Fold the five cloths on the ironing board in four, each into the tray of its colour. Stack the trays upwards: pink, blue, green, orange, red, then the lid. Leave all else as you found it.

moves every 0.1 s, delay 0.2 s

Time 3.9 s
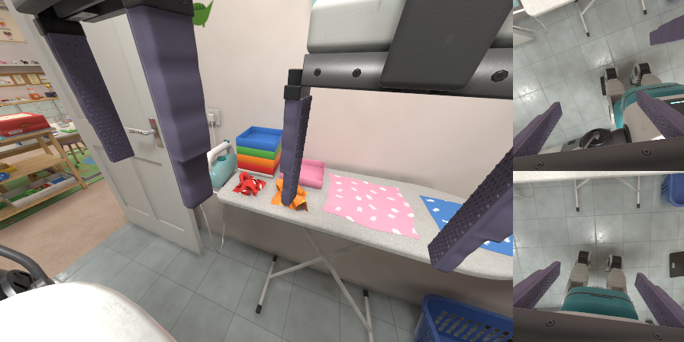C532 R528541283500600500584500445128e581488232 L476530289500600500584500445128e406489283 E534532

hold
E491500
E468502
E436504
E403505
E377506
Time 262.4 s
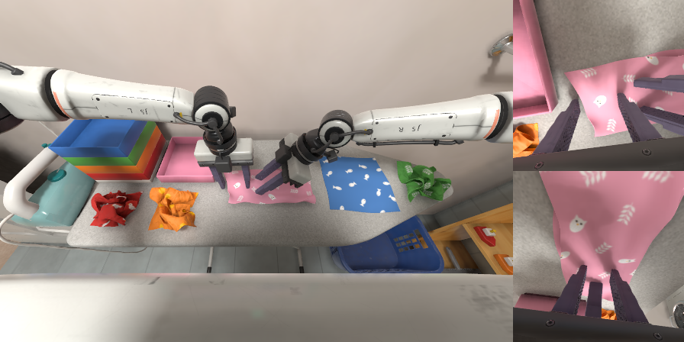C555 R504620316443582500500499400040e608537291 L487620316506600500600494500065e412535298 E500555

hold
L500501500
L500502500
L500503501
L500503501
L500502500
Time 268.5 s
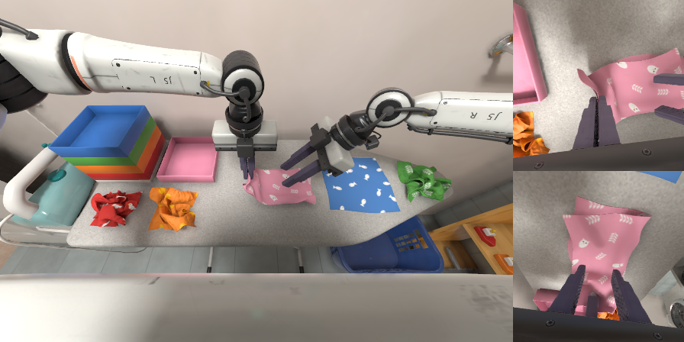C555 R529605316444583500500500400045e626534273 L499605316500600500600500500003e427527301 E500555

R541487501500500495500 L521493500
R542488500500500495500 L522496500500500501500
R541488501500500496500 L524498500
R542490500499500496500 L525501499501500501500
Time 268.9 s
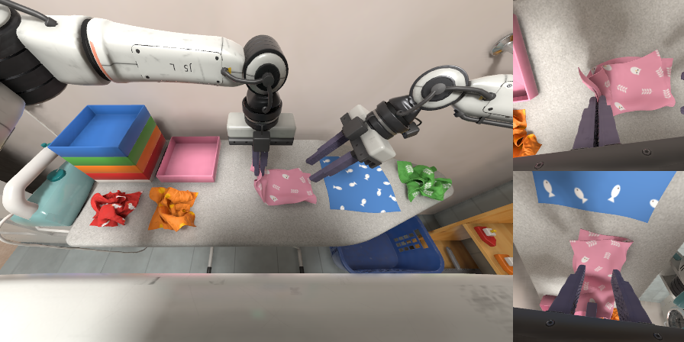C555 R544599316449586500500500400045e632531262 L507602316499600499600501500003e436525302 E500555

R542491500499500495500 L525503500
R541492500500500495500 L526504500500500501500
R540493500500500495500 L525507500500500501500
R540493501500500495500e505497485 L524511500500501501500
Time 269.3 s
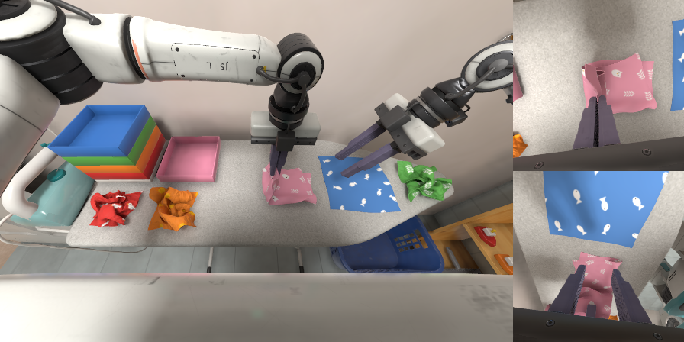C555 R565594316455589500500500400045e636533254 L520602316496600500600504501003e448527303 E500555

R539495501500500495500 L523514500500500501500
R538497500500500495500 L522516500501500501500
R537499500499500496500 L520518500501500501500
R534500500499500497500 L518518500
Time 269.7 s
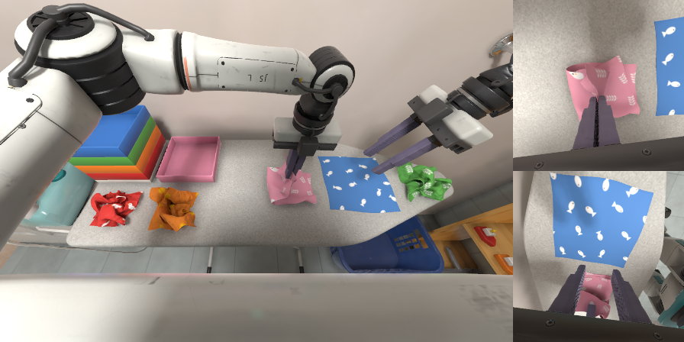C555 R582592317461592500500500400045e638533248 L530608316494600500600506500003e461531301 E500555

R531501500500500497500 L516517501500500501500
R528500500500500497500 L514516500
R517500500 L509510500
R505500500500500499500 L503504500
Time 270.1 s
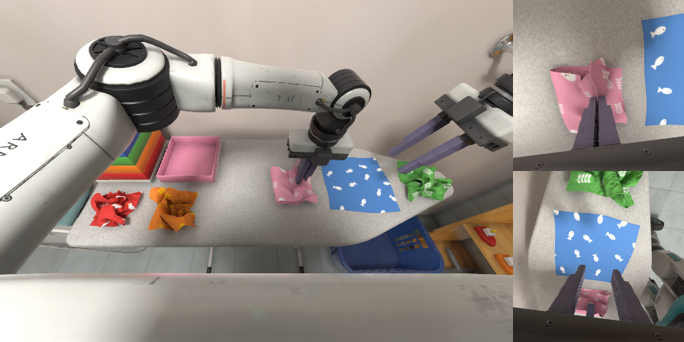C555 R596592317465594500500500400045e639534245 L537616316492600500600508500003e470536299 E500555

R500500500
hold
hold
hold
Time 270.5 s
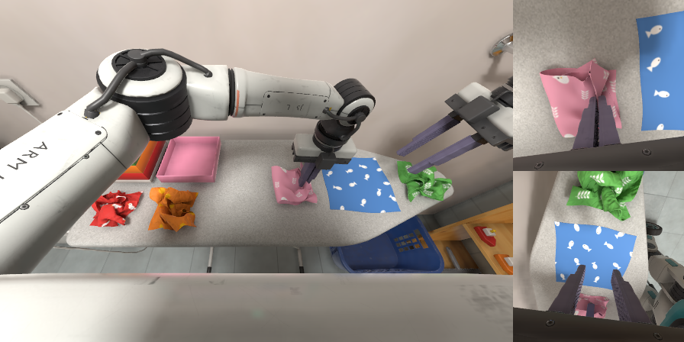C555 R597592317466594500500500400045e639534244 L538617316493600500600507500003e471537299 E500555

hold
L500499500
hold
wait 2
L500500500500500500540
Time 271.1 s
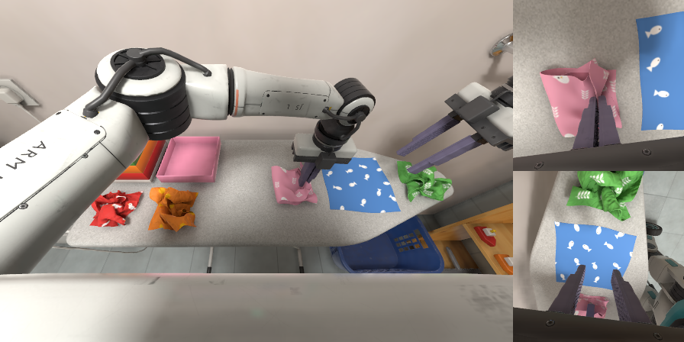C555 R597592317466594500500500400045e639534244 L538617316493600500600507500003e470536299 E500555

L500500500500500500540
L500500500500500500540
L500501500500500500540
L500501500500500500539
L500500500
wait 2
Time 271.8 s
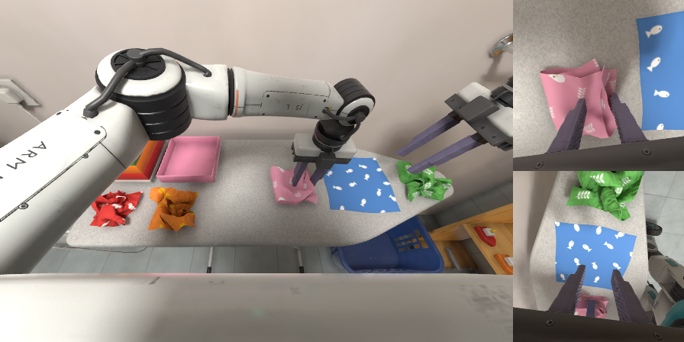C555 R597592317466594500500500400045e639534244 L538617316493600500600507500043e470536299 E500555

hold
hold
hold
hold
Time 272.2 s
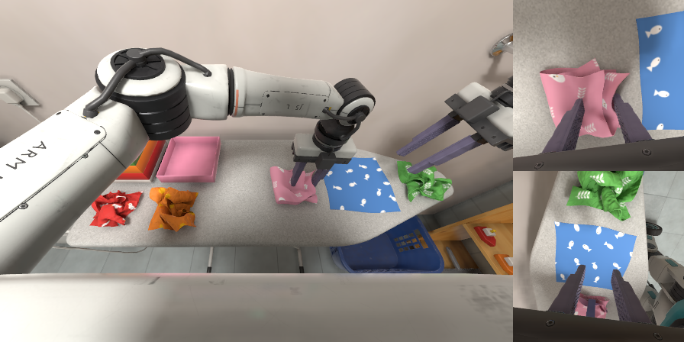C555 R597592317466594500500500400045e639534244 L538617316493600500600507500050e470536299 E500555

hold
L502487500500500500505
L502474500500500500508
L493471500500500498500
L481475501500500495510
L470481502500500495500
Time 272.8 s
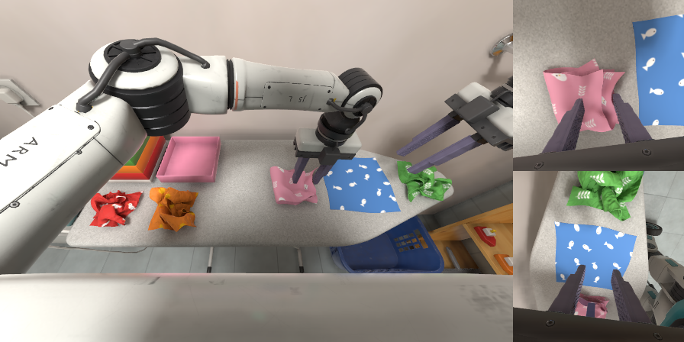C555 R597592317466594500500500400045e639534244 L537608316494600500600506500058e468532299 E500555

L464487501500500496500
L464492501
L469496500
L482499499
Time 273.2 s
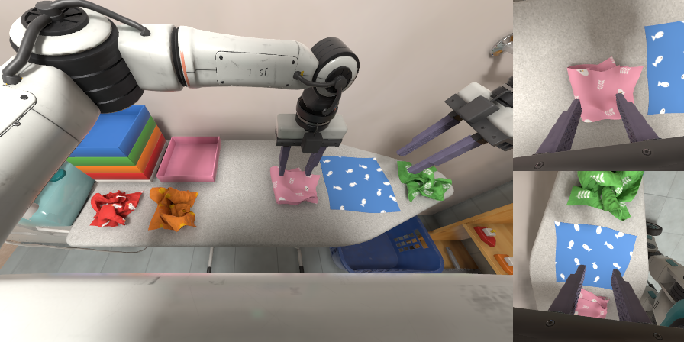C555 R597592317466594500500500400045e639534244 L523602317500600501600500500060e449527303 E500555

hold
L500500500
hold
L502500501
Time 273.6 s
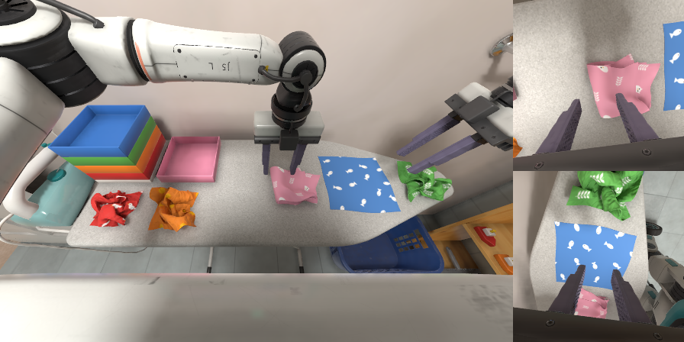C555 R597592317466594500500500400045e639534244 L518601316500600501600500500060e444527303 E500555

L511502503
L521505506499500501497
L527509507499500502500
L528512507
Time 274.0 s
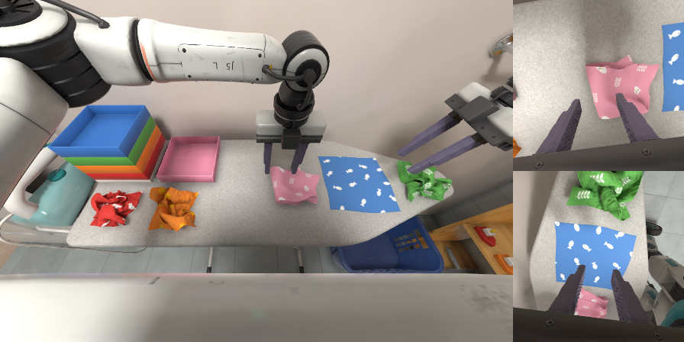C555 R597592317466594500500500400045e639534244 L523602318499600500600501500060e450528303 E500555

L526515506501500501500
L524518504501500501500
L522520502
L519523501
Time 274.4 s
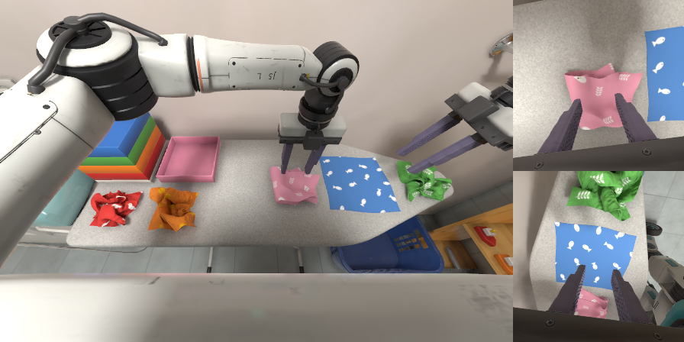C555 R597592317466594500500500400045e639534244 L534609320496600499600504500057e465533301 E500555

L511524501
L504522500
L501514500
hold
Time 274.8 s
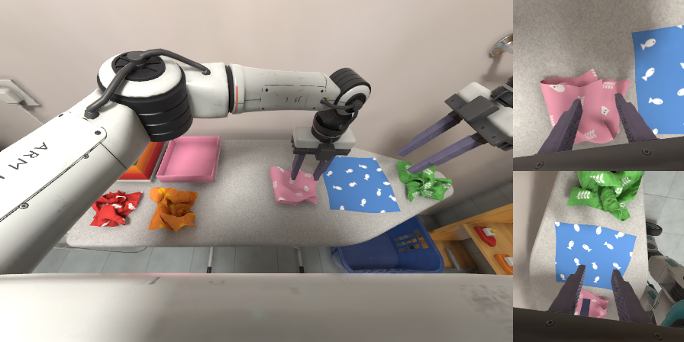C555 R597592317466594500500500400045e639534244 L539618321496600499600504500057e471539299 E500555

hold
L500499500500500500497
L500500500500499500496
L500501500500500500509
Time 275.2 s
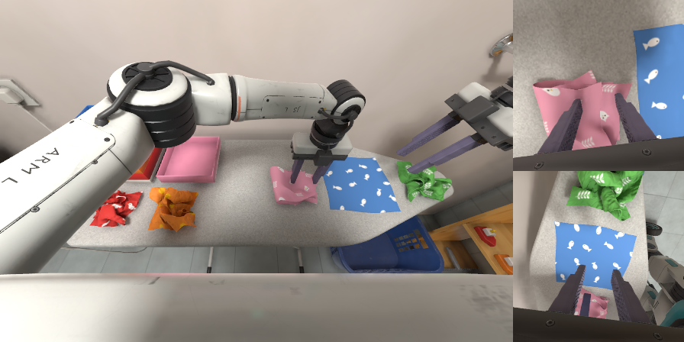C555 R597592317466594500500500400045e639534244 L539620320497600500600503500057e471540299 E500555

L500502500
L500503500
L500503500
L500503500
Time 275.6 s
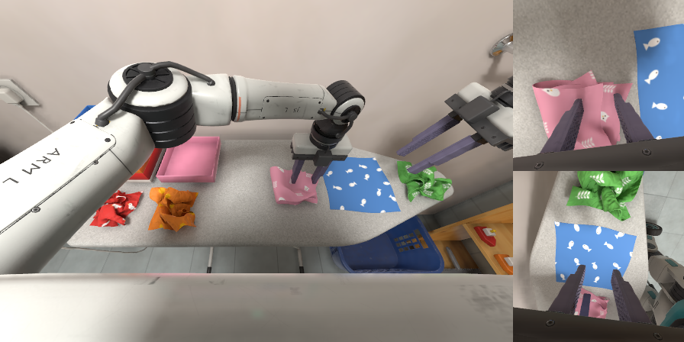C555 R597592317466594500500500400045e639534244 L540621320497600500600503500056e471540299 E500555

L499503500
hold
hold
L495496500500500501500
L490493500500499502503
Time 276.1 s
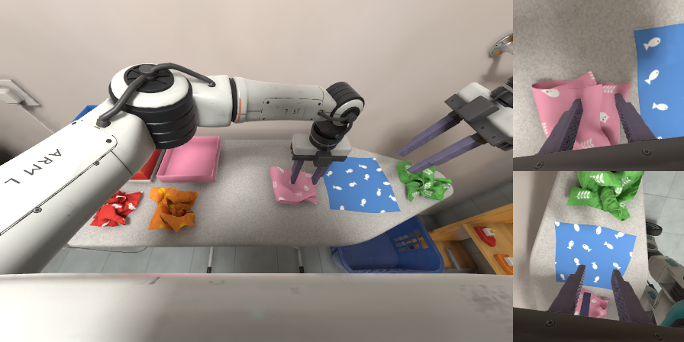C555 R597592317466594500500500400045e639534244 L539621321496600500600504500056e471540299 E500555

L489496500500499503500
L491501500500500503500
L495502500
L498501500500500501500
